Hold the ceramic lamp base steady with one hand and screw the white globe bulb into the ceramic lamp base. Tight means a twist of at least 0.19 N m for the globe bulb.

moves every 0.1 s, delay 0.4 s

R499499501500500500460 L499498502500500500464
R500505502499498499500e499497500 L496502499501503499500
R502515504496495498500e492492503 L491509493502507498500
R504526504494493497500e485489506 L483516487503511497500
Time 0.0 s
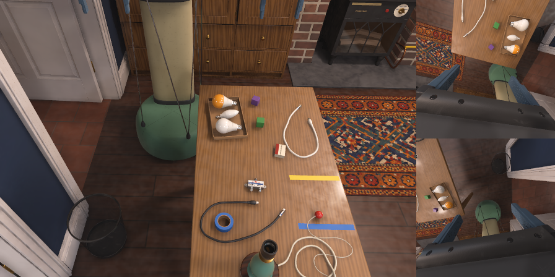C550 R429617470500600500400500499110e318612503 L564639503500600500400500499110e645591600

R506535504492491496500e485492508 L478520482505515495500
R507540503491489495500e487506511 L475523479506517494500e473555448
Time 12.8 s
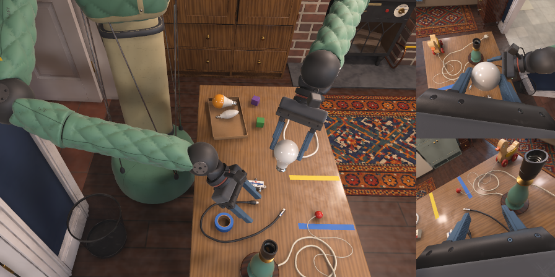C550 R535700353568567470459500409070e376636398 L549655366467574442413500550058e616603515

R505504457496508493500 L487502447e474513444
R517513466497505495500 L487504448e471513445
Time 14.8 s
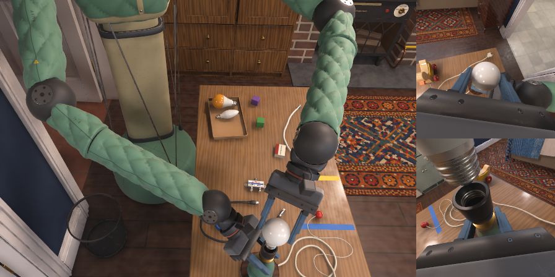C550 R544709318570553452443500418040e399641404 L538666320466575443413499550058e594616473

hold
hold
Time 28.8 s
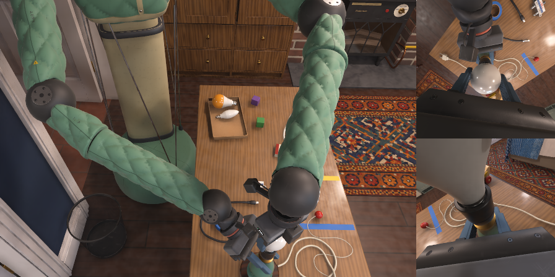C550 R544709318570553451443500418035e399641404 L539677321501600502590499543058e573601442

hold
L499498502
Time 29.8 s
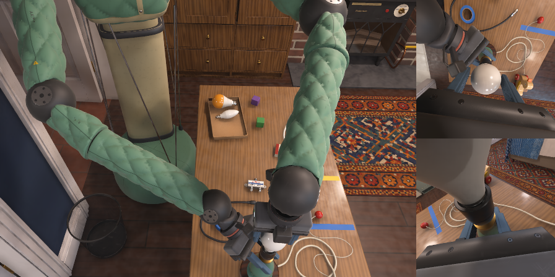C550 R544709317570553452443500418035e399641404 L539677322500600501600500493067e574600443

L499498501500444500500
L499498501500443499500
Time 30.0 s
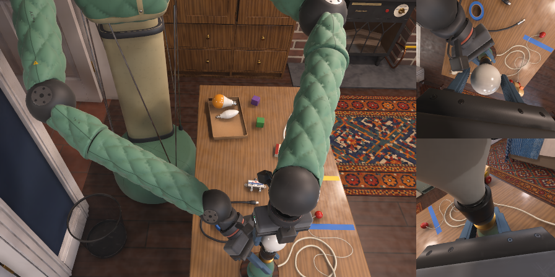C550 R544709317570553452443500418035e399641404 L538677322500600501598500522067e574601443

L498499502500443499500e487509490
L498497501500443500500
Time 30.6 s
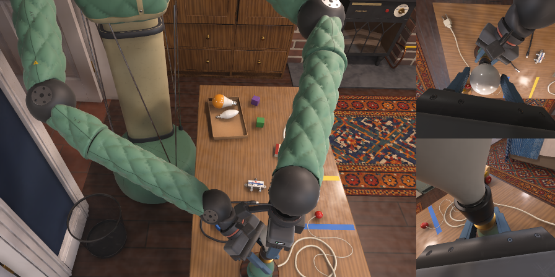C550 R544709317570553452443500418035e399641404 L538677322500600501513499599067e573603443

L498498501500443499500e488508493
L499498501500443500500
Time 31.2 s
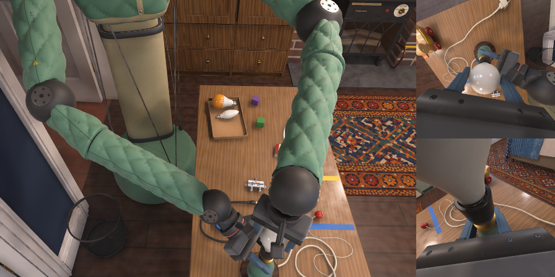C550 R544709317570553452443500418035e399641404 L538677321499600501410499545067e573606444

L498499501500444500500e487509492
L499498501500444500500
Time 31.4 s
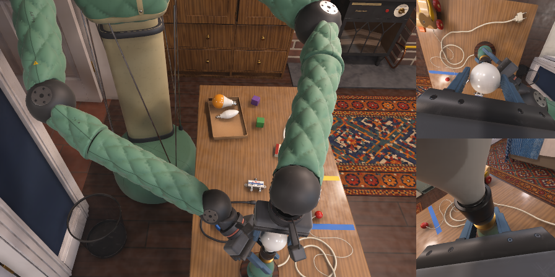C550 R544709318570553452443500418035e399641404 L538677321499600500400499506067e573608444

L499498501500444499500
L499498501500445499500e486508491
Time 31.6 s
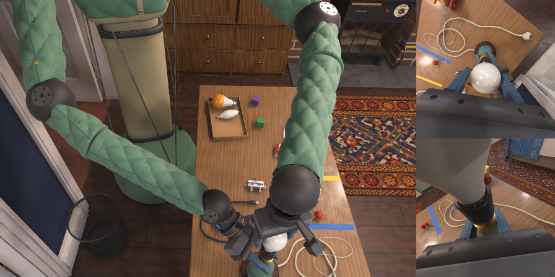C550 R544709318570553452443500418035e399641404 L538677321500600500406500465067e573608444

L498498501500445500500
L499497501500444500500
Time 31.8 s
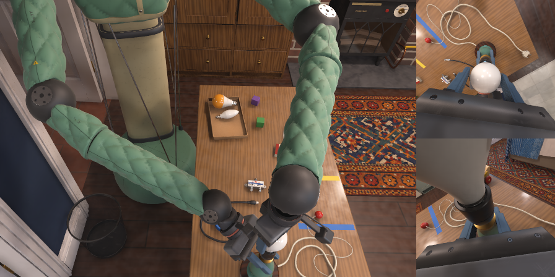C550 R544709317570553452443500418035e399641404 L538677321499600500429500430067e573610445

L498499502500445500496e486510491
L498498501500452499500
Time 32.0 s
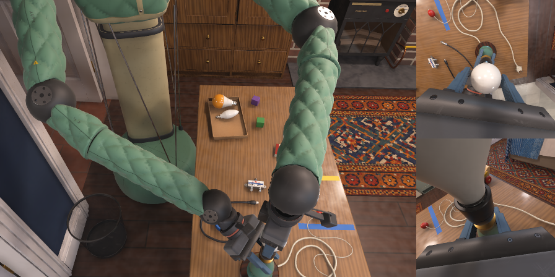C550 R544709318570553452443500418035e399641404 L538677321500600500462500407067e572612445

L498498501500462499500
L498498501500479500496
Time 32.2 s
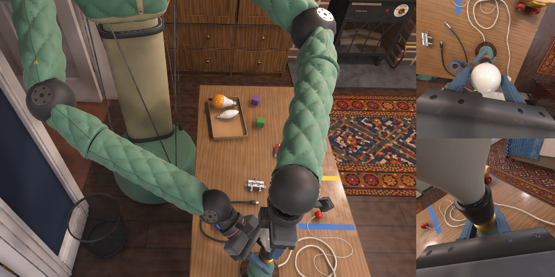C550 R544709317570553452443500418035e399641404 L539677321500600500502500400067e572613445

L499498501500492500500
L499498501500499500496
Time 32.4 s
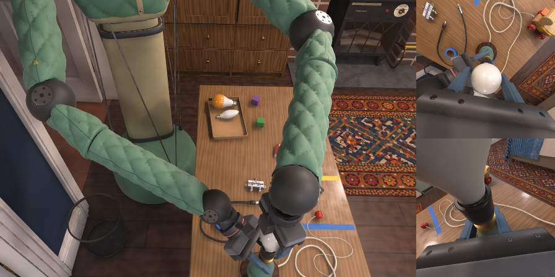C550 R544709318570553452443500418035e399641404 L539677322500600500540501409065e571615445

hold
hold
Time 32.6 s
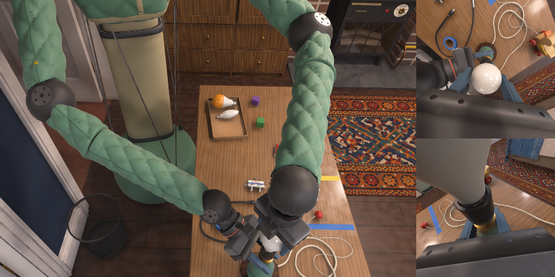C550 R544709318570553452443500418035e399641404 L538677321500600501561500421060e570616445

hold
L499498501500514500496e491497491
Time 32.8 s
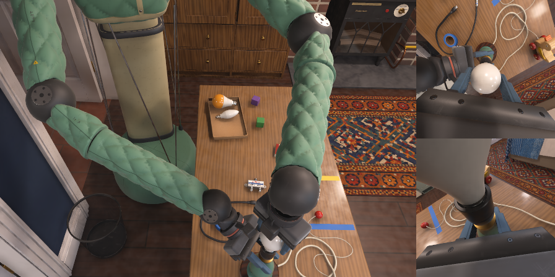C550 R544709318570553452443500418035e399641404 L538677321500600501563501423059e570616445

L499498501500529500500
L499498501500541500500
L498498501499548500500e492494491
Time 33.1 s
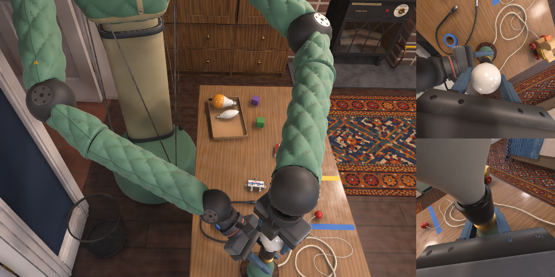C550 R544709318570553452443500418035e399641404 L538677321500600501563501422059e570616445

L498498501499552500500
L498498502500553501500
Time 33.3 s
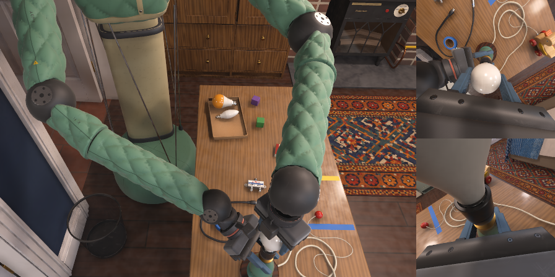C550 R544709318569553451443500418035e399641404 L539677321500600501552501415058e570616445

L498498501500554501500e491496491
L499498501500554501500
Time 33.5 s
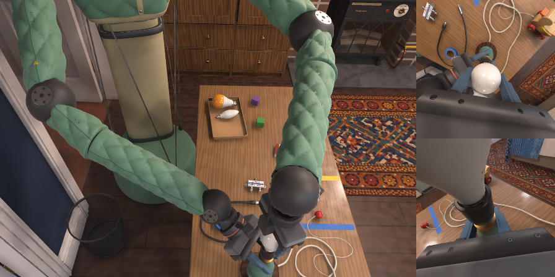C550 R544709318570553452443500418035e399641404 L539677321500600501523501403058e571615445

L499498501500553500500
L498498501499554500500e491496491
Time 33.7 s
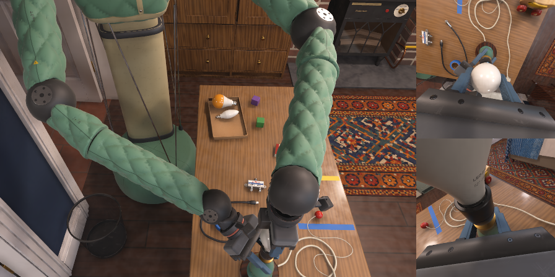C550 R544709318570553451443500418035e399641405 L538677321500600500485501401058e571613445

L498498501499554501500
L499498501500553501500
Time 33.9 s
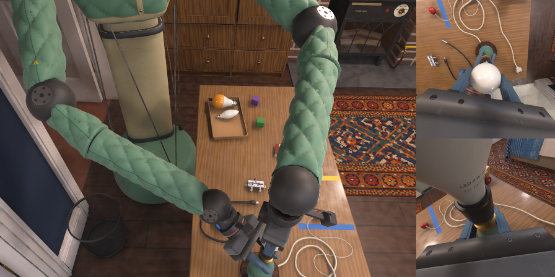C550 R544709318569553451443500418035e399641405 L538677321500600501449500414058e572611445

L498498501500554501500e490497490
L498498501500554501500
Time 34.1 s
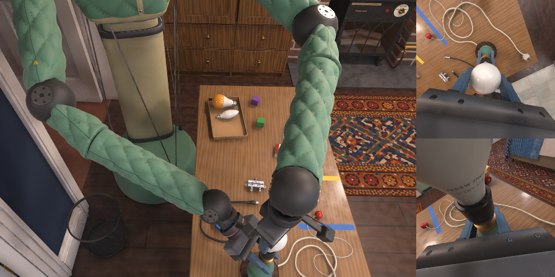C550 R544709318569553452443500418035e399641404 L538677321500600501420501440058e572610444

L498498501500553501500
L498497502500554501500
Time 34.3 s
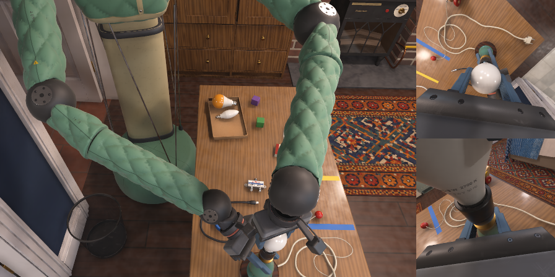C550 R544709318569553451443500418035e399641405 L539677321500600501403500475058e572609444

L498497502500553501500e490496490
L498498502501554501500
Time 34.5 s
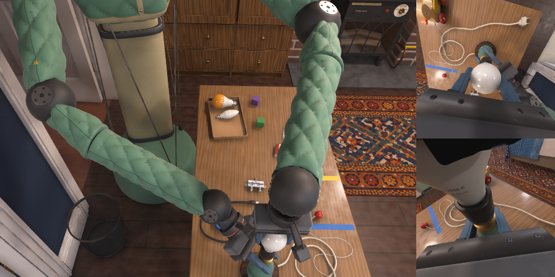C550 R544709317569553451443500418035e399641404 L539677321500600501401500513058e573607444

L498498501501553501500
L498498501500553501500
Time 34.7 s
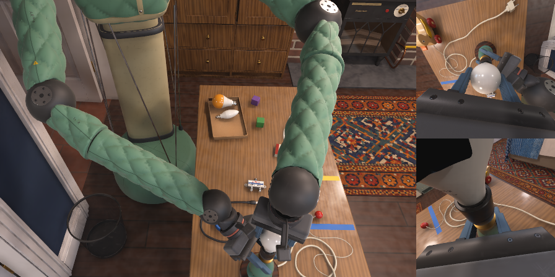C550 R544709317569553452443500418035e399641404 L539677321500600501414500550058e573607444

L498498502500554501500e489499490
L499498502500553500500
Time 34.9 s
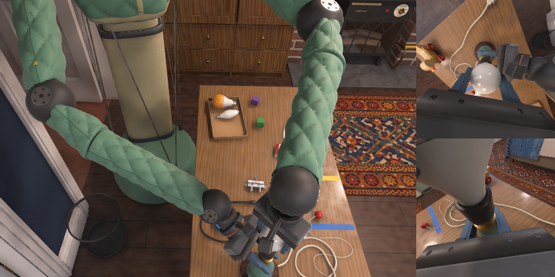C550 R544709318570553451443500418035e398641404 L539677321500600501439499579058e573605444

L499498501500553500500
L499498501501553500500
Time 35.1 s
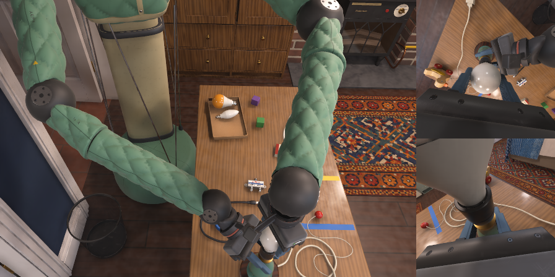C550 R544709318570553452443500418035e399641404 L538677321500600501474499597058e573604443

L498498501500549500500e488499488
L498498501500544500500
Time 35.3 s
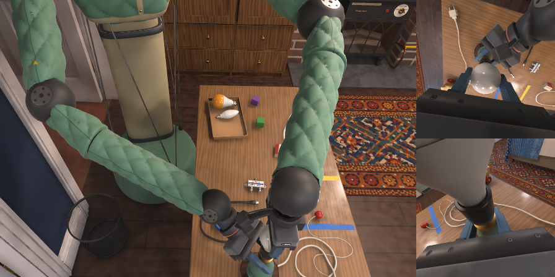C550 R544709318570553451443500418035e399641404 L538677321500600501512499599058e573603443

L499498502500538500500
L499497502500532500500
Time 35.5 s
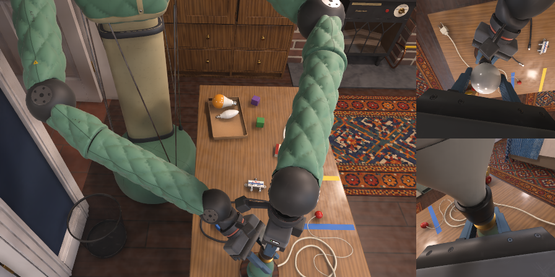C550 R544709318569553451443499418035e399641405 L539678321500600501549499587058e573603443

L499497502500524501500
L499498501500518500500
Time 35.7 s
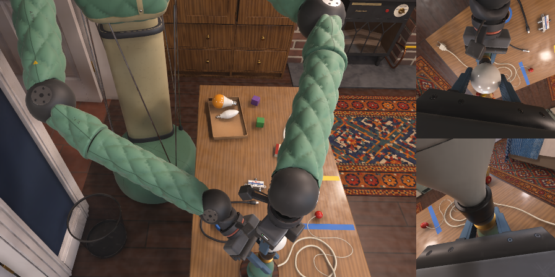C550 R544709318569553451443499418035e399641404 L539678321500600501576499566058e573602443

L499498501500510500500
L498498501500504500500
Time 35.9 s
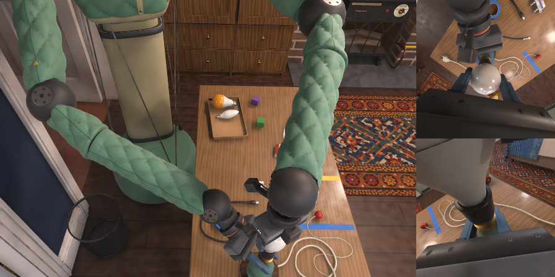C550 R544709317569553451442499418035e399641405 L538678321501600501590499544059e573601442

hold
hold
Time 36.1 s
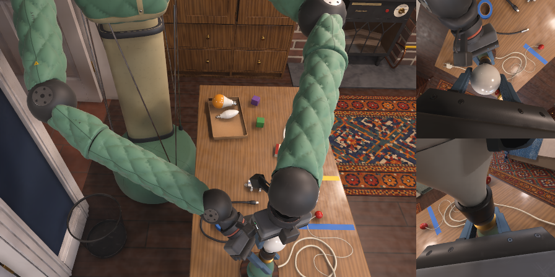C550 R544709317569553451442499418035e399642405 L539678322500600501596499530059e573601443

R498499505501499500527 L499498501500501500521
hold
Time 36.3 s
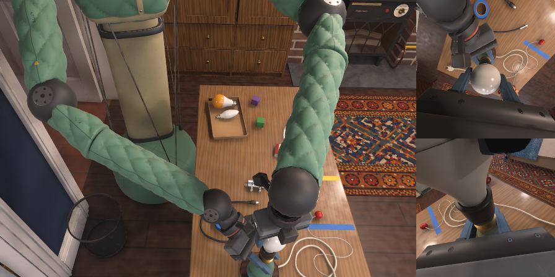C550 R544709317569553451442499418035e399642405 L539678322500600501597499524058e573601443

hold
hold
R499500505500499500500
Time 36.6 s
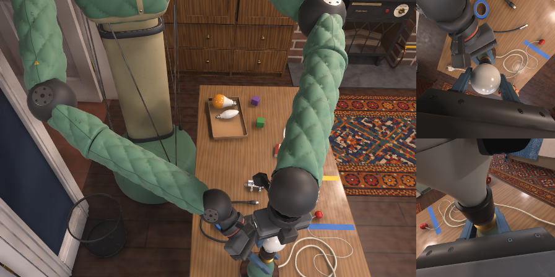C550 R544709317569553451442499418035e399641405 L538678321500600501597499524058e573601442

hold
R495496507500500500518 L499492501
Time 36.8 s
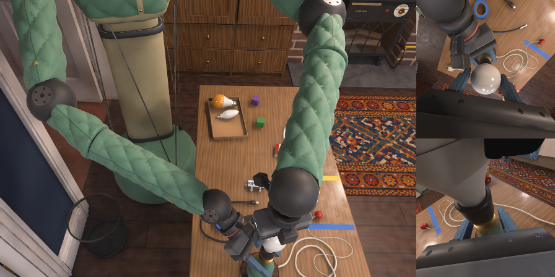C550 R544709317569553451442500418061e399641405 L539678321500600501597499524075e573601442

R488490511 L499482501e492494492
R479484516 L498471501
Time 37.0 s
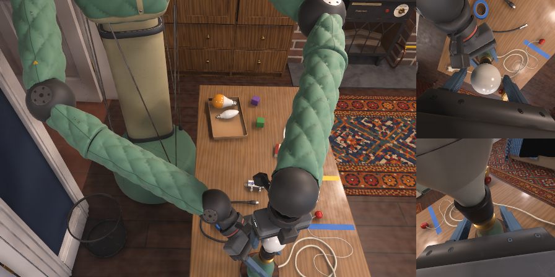C550 R544709317569553451443500418062e399641404 L538678321500600501597499524079e573601442

R472477521 L497461501
R470475527 L497457501
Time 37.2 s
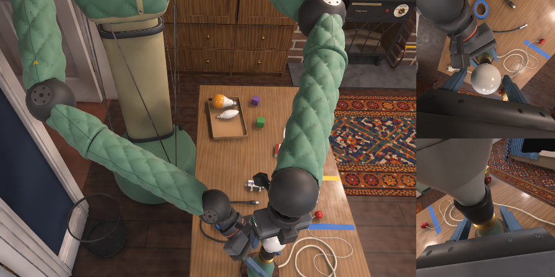C550 R544709318570553451443499418072e399641404 L538677321500600501597499523079e573601442

R473476531 L498455500
R480480530 L499461500e492487491
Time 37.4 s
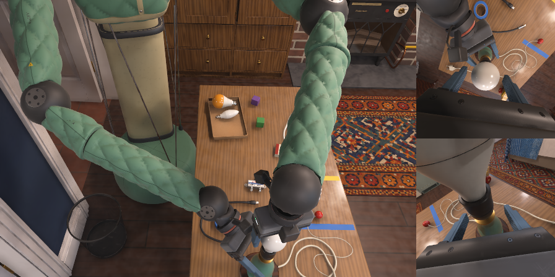C550 R541706320569553451443499418080e395642404 L539674321500600501597499523079e574600442

R486483524 L500469501e492488491
R492490516 L500481501
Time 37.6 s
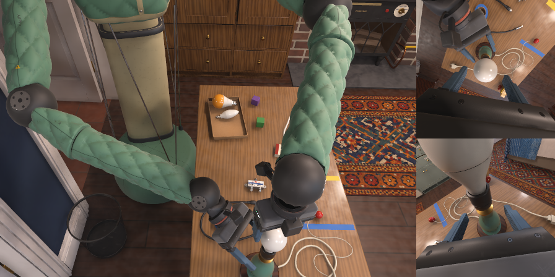C550 R535701324569553451443499418080e386644403 L538665321500600501597499523079e575596443

L500491501
L499497500
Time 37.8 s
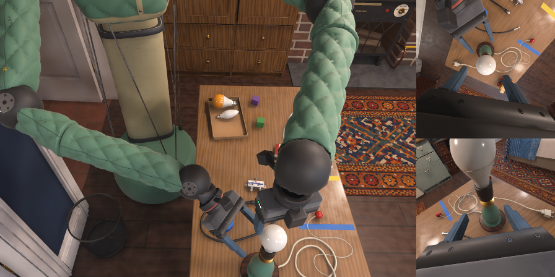C550 R529697331569553451443499418080e376645403 L538656321500600501597499523079e576593443

hold
hold
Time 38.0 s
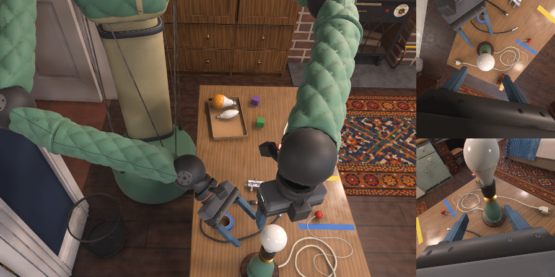C550 R527694335569553451443499418080e371646404 L538651321500600501597499523079e577589443

hold
hold
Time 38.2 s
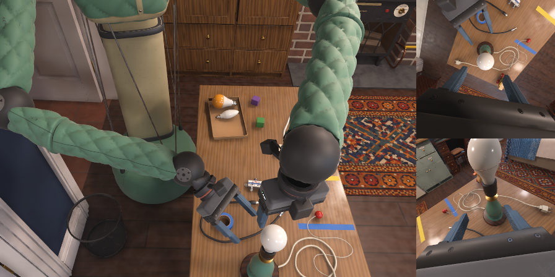C550 R527693336569553451443500418080e369647404 L539650321500600501597499523079e577588443

R499498502 L499497503
hold
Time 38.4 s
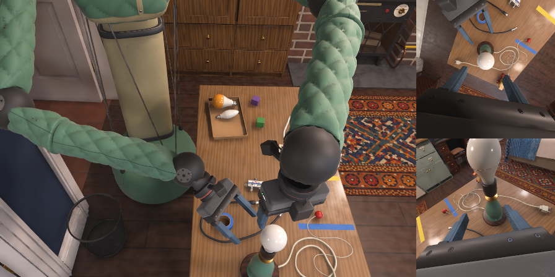C550 R527694336569553451443500418080e369647404 L538650321500600501597499523079e576588442

hold
hold
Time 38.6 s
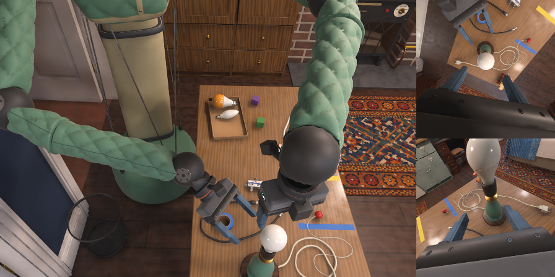C550 R527693336569553451443500418080e369647404 L538650321500600501597499523079e577588442

hold
hold
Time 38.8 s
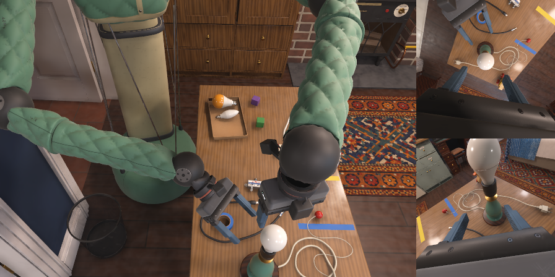C550 R527693336569553451443500418080e369647404 L538650321500600501597499523079e577588443

hold
hold
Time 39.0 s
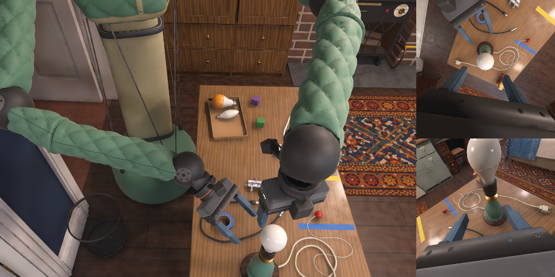C550 R527693336569553451443500418080e369647404 L539650321500600501597499523079e577588443

hold
hold
